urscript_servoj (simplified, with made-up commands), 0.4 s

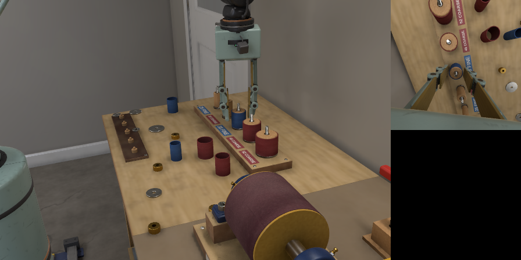R joints 87 34 108 0 38 -67, 65 -725 873, 0 0 -100, 34 94 0, 53. Torso joints 19. Base. Camera -930 -314 1300, 88 -24 -41, -29 -95 -6
servoj([1.5237, 0.6018, 1.8866, 0.0042, 0.6546, -1.1768])
rq_move(178)
set_torso([0.019])
set_base([0.000, 0.000, 0.0000])

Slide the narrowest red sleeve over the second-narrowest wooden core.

servoj([1.5415, 0.5450, 1.8844, 0.0041, 0.7132, -1.1942])
